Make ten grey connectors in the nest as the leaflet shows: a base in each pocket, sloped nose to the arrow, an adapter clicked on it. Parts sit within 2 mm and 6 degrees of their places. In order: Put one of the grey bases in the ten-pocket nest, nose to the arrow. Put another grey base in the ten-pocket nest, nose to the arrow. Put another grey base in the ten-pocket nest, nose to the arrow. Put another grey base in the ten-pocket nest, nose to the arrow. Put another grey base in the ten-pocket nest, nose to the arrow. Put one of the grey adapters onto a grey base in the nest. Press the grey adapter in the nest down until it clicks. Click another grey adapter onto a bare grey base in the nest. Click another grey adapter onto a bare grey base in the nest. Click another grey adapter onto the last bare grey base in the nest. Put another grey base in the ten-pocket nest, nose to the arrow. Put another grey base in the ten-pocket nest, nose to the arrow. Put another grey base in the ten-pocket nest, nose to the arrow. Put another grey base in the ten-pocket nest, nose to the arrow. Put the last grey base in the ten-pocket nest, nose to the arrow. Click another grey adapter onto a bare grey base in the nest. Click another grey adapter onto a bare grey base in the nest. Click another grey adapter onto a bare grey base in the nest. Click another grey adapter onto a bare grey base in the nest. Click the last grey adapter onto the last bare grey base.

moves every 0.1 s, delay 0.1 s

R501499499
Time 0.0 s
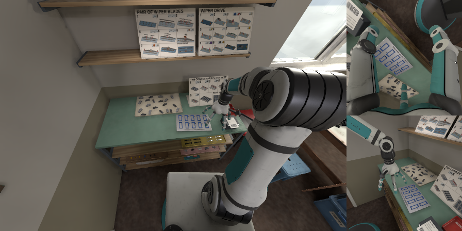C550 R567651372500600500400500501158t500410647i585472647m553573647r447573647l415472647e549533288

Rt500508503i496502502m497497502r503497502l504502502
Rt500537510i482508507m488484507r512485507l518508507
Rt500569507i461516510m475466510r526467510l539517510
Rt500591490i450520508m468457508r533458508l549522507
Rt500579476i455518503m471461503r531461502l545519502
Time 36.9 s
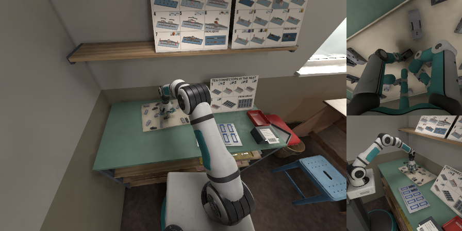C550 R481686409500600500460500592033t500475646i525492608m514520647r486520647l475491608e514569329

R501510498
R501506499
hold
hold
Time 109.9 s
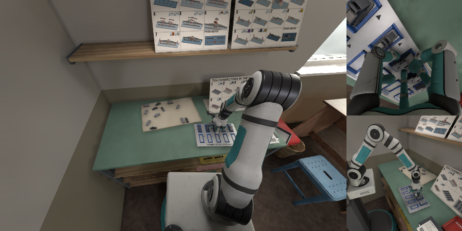C550 R580689380501600510600499503038t500470644i525492608m516521647r485521645l475491608e560548312

Rt500503502m499500500
Rt500504501m499499500
Rr501499500
hold
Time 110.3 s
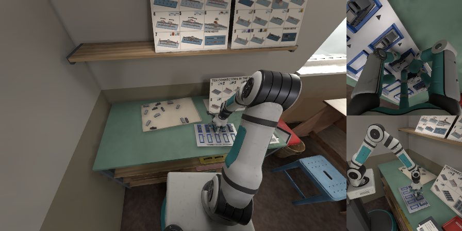C550 R580689380501600510600499503038t500473647i525492608m516521647r484522646l475491608e560548312

hold
R500489499
R499480500
R492478506499502500500
R483483514499503500500
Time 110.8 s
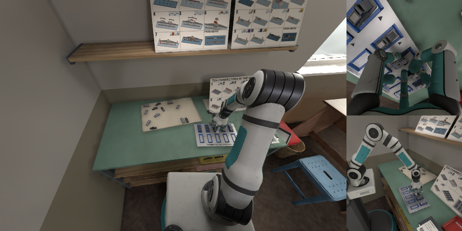C550 R580685380501600510600499502037t500474647i525492608m515521647r484521646l475491608e559546310

R473490523499505501500
R466495530499506501500
R459498535498508501500
R456498538498509501500
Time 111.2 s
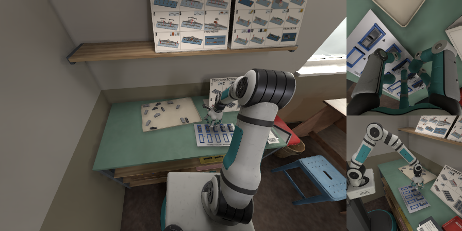C550 R569680389501600508600499496037t500474647i525492608m515521647r484521646l475491608e554547312

R454499539499510501500
R454499539499510501500
R454499539499510501500
R455499539499511501500
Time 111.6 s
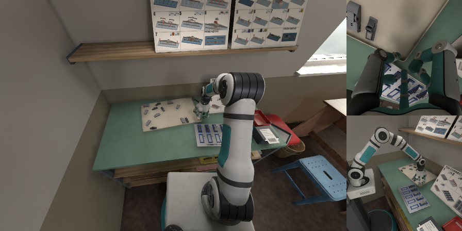C550 R552680404501600505599500483037t500474647i525492608m515521647r484521646l475491608e546555322

R455499539498511501500
R455499538498510501500
R457500536499508501500
R461500534500507501500
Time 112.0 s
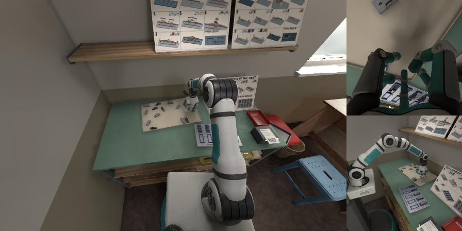C550 R530680423501600501594499466037t500474647i525492608m515521647r484521646l475491608e537568333

R466501529500505501500
R471502525500504501500
R477503520
R482503516
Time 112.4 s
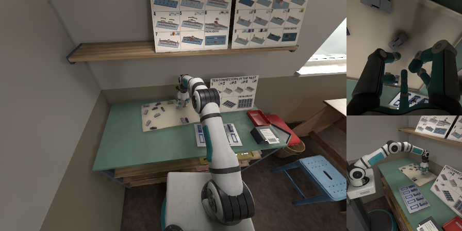C550 R514680436500600499591499458037t500474647i525492608m515521647r484521646l475491608e530585341

R487503510
R492503506
hold
R500500500
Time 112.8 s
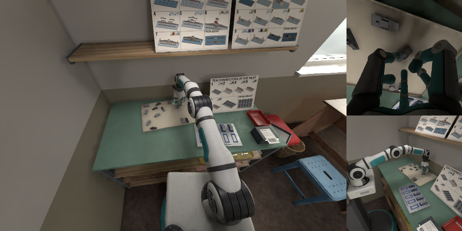C550 R508682441500600500591500458037t500474647i525492608m515521647r484521646l475491608e527595344

R501498499
hold
R501500499
R501507499
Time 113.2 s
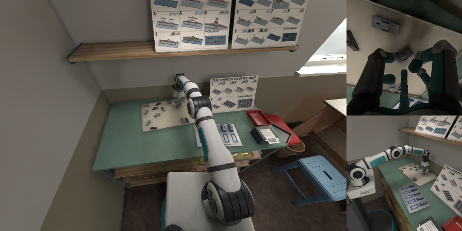C550 R508682441500600500591500458037t500474647i525492608m515521647r484521646l475491608e527596344

R501514499
R501517499
R501515498
R501510498
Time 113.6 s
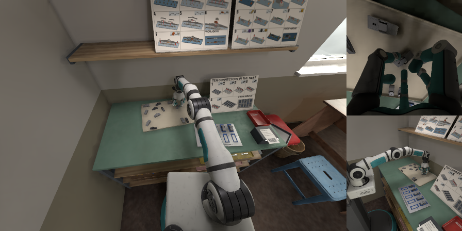C550 R508688442500600500591500458037t500474647i525492608m515521647r484521646l475491608e527599345

R501505499
R501502499
hold
hold
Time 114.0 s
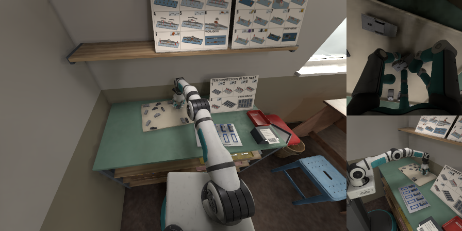C550 R508691442500600500591500458037t500474647i525492608m515521647r484521646l475491608e527601345

hold
hold
R502499498
hold
hold
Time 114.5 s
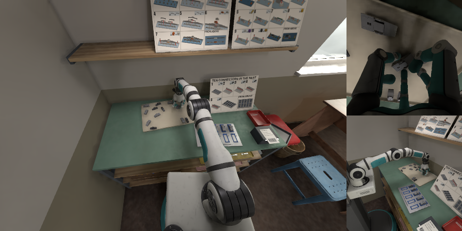C550 R508691441500600500591500458037t500474647i525492608m515521647r484521646l475491608e527601345

hold
Rt500508500m495493500r505493501
hold
Rm495493499r505493500
Rm497496499
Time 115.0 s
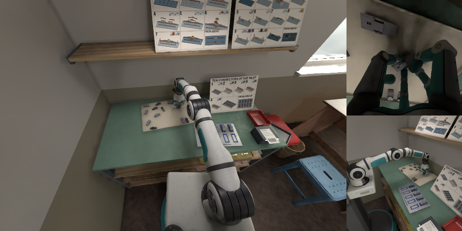C550 R508691441500600500591500458024t500480647i525492608m512516647r488517648l475491608e527600345

Rt500503500m497496499r504495498
Rt500504499m496494498r505494498
Rt500506498m495493498r506492497
Rt500507497m495492497r505492496
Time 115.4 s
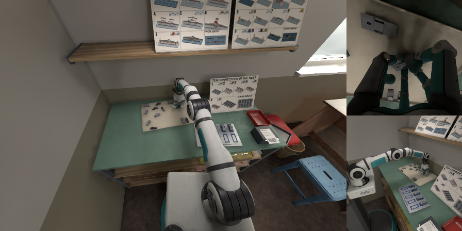C550 R508691441500600500591500458020t500480648i525492608m509514647r491514647l475491608e527600345

Rt500509495r503491495
Rt500510494m497492495r502491495
hold
hold
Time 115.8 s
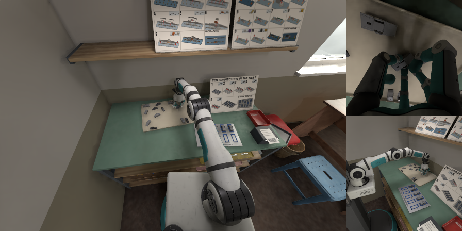C550 R508691441500600500591500458018t500480647i525492608m508513647r491512647l475491608e527600345

R501488499
R502478497
R508473491500499500500
R515476483500497500500
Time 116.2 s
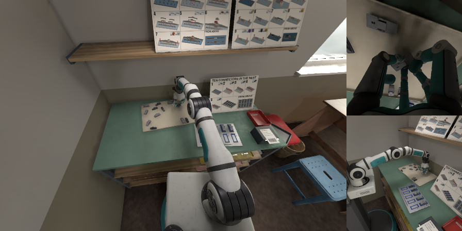C550 R509686441500600500591500458018t500480647i525492608m508513646r491512647l475491608e527597344

R524482474500494500500
R531490466500492500500
R537495460500490500500
R541497456500489500500
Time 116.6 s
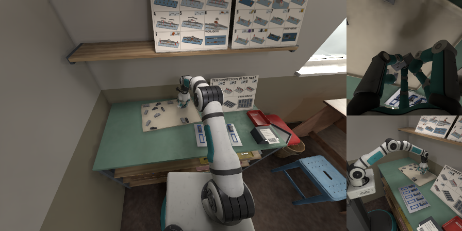C550 R520680429500600500594500467018t500480647i525492608m508513646r491512646l475491608e531578338

R543498453499488500500
R543499452499487500500
R543499453499487500500
R543499453499488500500
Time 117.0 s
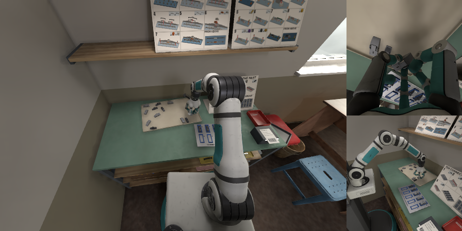C550 R537680410500600501599500485018t500480647i525492608m508513646r491512646l475491608e540560327

R541499455499489500500
R538500459499491500500
R533500464499493499500
R528501469500495499500
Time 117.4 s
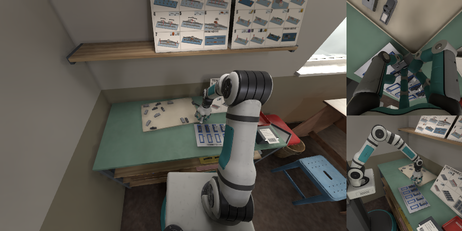C550 R554680392499600500600501500018t500480647i525492608m508513646r491512646l475491608e547550317

R523502474500497500500
R519504479
R513504486
R508503490
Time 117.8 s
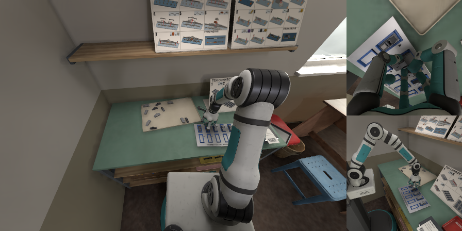C550 R563681382499600500600501504018t500480647i525492608m508513646r491512646l475491608e551546312

R504501495
hold
R501499499
hold
hold
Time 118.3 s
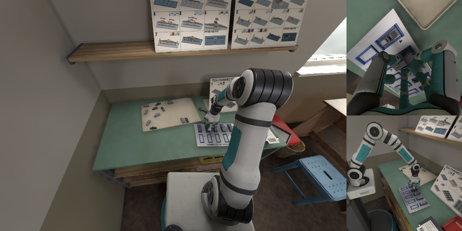C550 R565682380500600500600500504018t500480647i525492608m508513646r491512646l475491608e552546311

R501500499499499502500
R502502500497498504500
R503504500498498504500
R501505500
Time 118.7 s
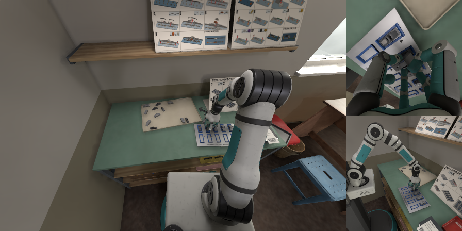C550 R565683380496600497600504505018t500480647i525492608m508513646r491512646l475491608e553546312

R500506499
R500506499
hold
R500500499
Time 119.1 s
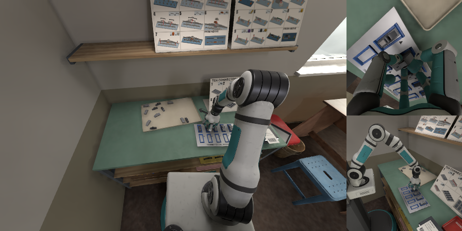C550 R565685380495600497600505506018t500480647i525492608m508513646r491512646l475491608e554548314

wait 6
R500500500
hold
hold
hold
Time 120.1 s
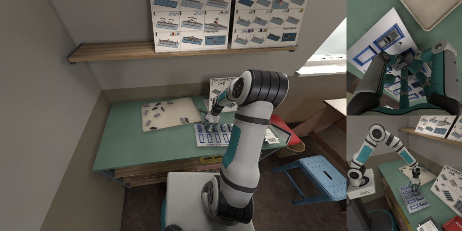C550 R565686380495600497600505506018t500480647i525492608m508513646r491512646l475491608e554548314

R501503498
R501507498
R500509499
R500508500
R500505499
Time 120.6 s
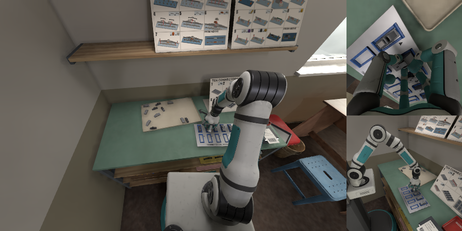C550 R565688380495600497600505506018t500480647i525492608m508513646r491512646l475491608e554549316

R500504499
R500502499t500504499m503502501r499502501
R500500499t500506499m505503502r498503501
Rt500508499m506503502r497504501
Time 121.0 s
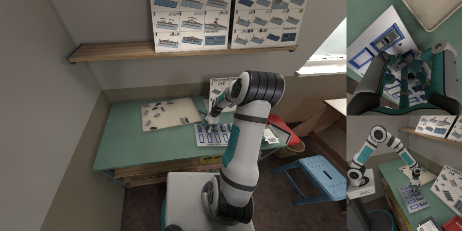C550 R565689380495600497600505506019t500479647i525492608m508513646r491513647l475491608e554550316

Rt500509498m506501501r497502501
Rt500509496m505499501r498499500
Rt500508495m504496500r499495499
R502500499t500488500m505506500r497504500
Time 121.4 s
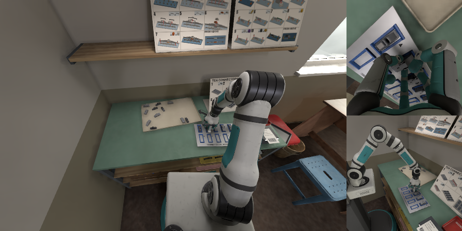C550 R565689380495600497600505506022t500483648i525492608m511516647r489516648l475491608e554550316

Rt500489497m505507499r495508500
Rt500489497r496508499
Rt500491499m504508500r498504500
Rt500498502m501502500r499500500
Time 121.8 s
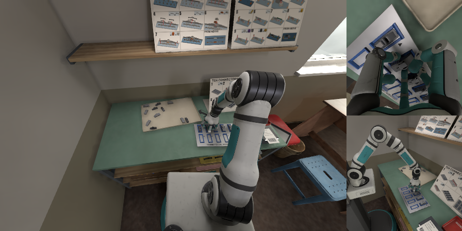C550 R565689380495600497600505506039t500472644i525492608m515522646r485522647l475491608e554550316

Rt500502502m500499500r500499500
Rt500505501
hold
hold
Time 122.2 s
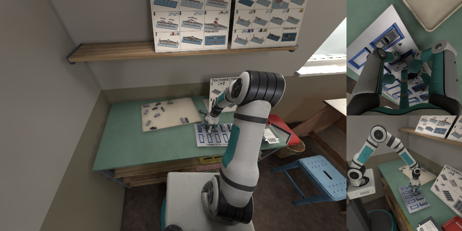C550 R565689380495600497600505506039t500472647i525492608m516522646r484522647l475491608e554550316

Rm500499500
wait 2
R500490499
R500480501
R498477508
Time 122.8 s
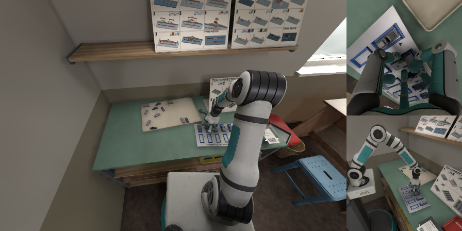C550 R565687380495600497600505506038t500473647i525492608m516521646r484522647l475491608e554549315

R495481518
R491488531
R488494540
R488498540
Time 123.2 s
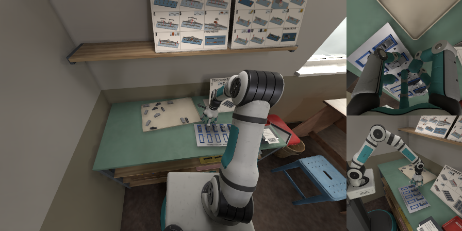C550 R562680390495600497600505506038t500473647i525492608m516521646r484522647l475491608e553549316

R490499536
R492499529
R493499522
R496499515
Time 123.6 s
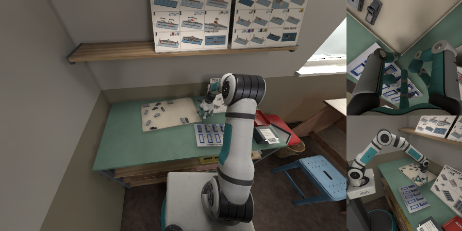C550 R558680405495600497600505506038t500473647i525492608m516521646r484522647l475491608e551557324

R498499510
R499499504
hold
hold
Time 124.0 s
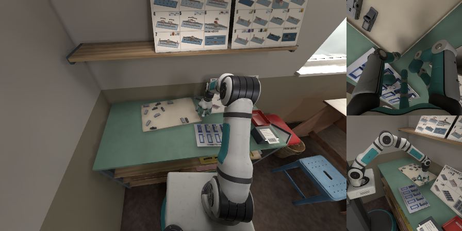C550 R556680409495600497600505506038t500473647i525492608m516521646r484522647l475491608e550560326

hold
B500503500
B498512500
B497524500
B495537500
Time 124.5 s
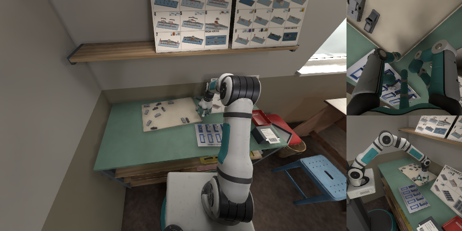C550 R556680409495600497600505506038t500473647i525492608m516521646r484522647l475491608e550560326

B494547500
B493553500
B493557500
B492557500
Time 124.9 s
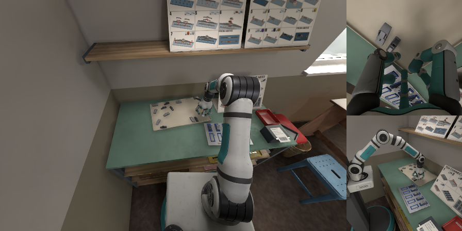C550 R556680409495600497600505506037t500473647i525492608m516521646r484522647l475491608e553559327

B492554501
B493549501
B495540500
B497529500
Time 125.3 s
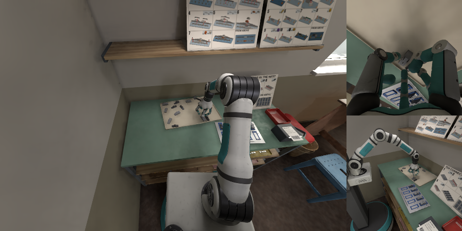C550 R557679409495600497600505506037t500473647i525492608m516521646r484522647l475491608e553559327

B498517500
hold
hold
hold
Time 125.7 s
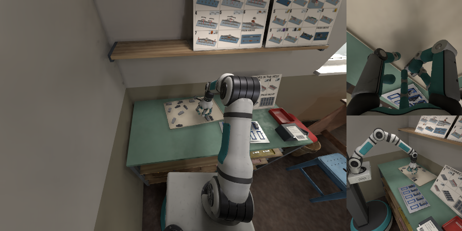C550 R557680409495600497600505506037t500473647i525492608m516521646r484522647l475491608e551560327

hold
hold
R498499507501505500500
R496499516501512500500
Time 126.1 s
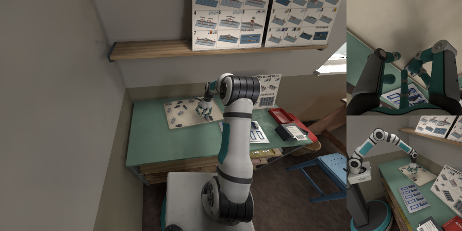C550 R556680409495600498600505505037t500473647i525492608m516521646r484522647l475491608e550560326

R494499523502518500500
R492500527503524500500
R490499532504530500500
R489499537505535501500
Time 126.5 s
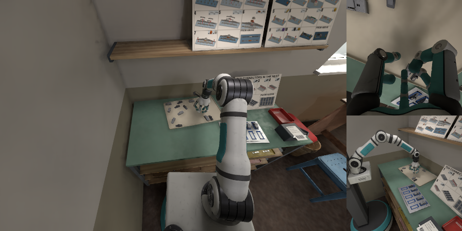C550 R553680420495600502597505475037t500473647i525492608m516521646r484522647l475491608e549564330

R488499542505538502500
R487499545505539503500
R487500544505538504500
R488500541506537505500
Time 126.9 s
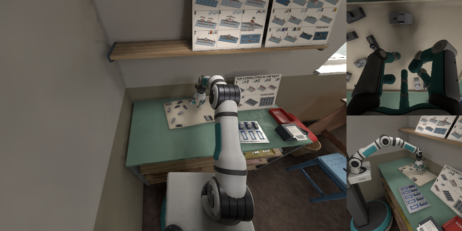C550 R548680439496599511568511428037t500473647i525492608m516521646r484522647l475491608e547575337

R489501535505533505500
R491501530504527504500
R493503524504520503500
R495503519503514503500
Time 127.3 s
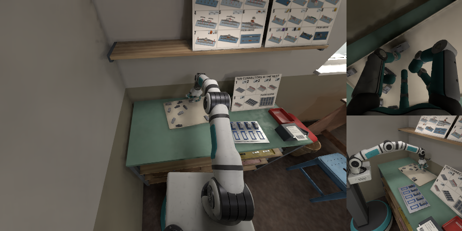C550 R543680454496598518529518406037t500473647i525492608m516521646r484522647l475491608e544589343

R497503513502508502500
R498502508
hold
R500499500
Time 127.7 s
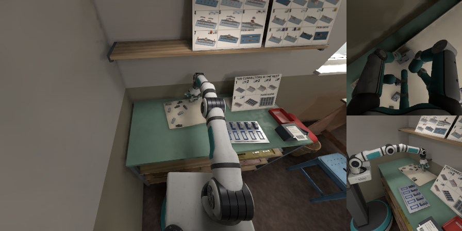C550 R541682459496598520519521404037t500473647i525492608m516521646r484522647l475491608e543599346

R501499499
hold
R501501498
R501508498
